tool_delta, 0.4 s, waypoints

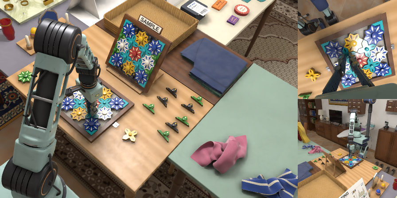R -140 1093 744, 0 100 1, -70 0 72, 13. Base. Camera 1142, 8 80 60, 100 -9 0

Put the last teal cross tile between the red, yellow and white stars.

R500500505500500500495 B500500500
